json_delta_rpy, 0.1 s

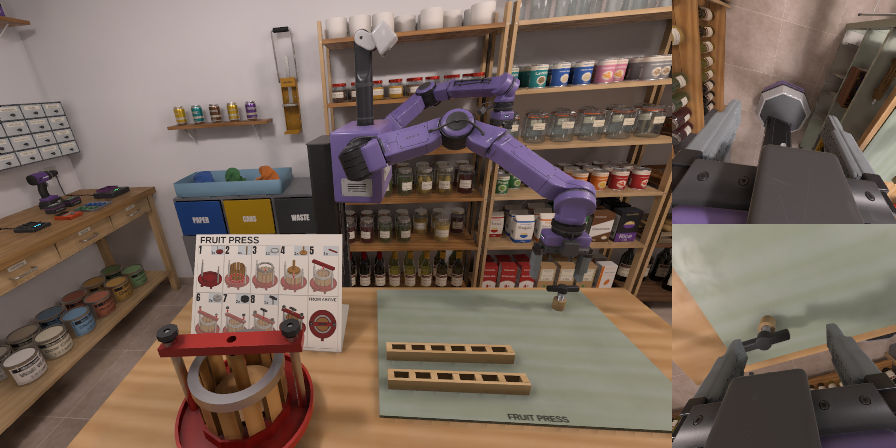R 611 -350 130, -1 0 -100, -100 -2 1, 93. L 540 216 370, 1 0 -100, 22 -98 1, 94. Base. Camera 271 -1178 625, -27 88 -40, 96 26 -7

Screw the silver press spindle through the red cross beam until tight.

{"right": {"position": {"x": 7.0, "y": 5.3, "z": -4.5}, "rotation": {"roll": -0.1, "pitch": 0.2, "yaw": 2.0}}}
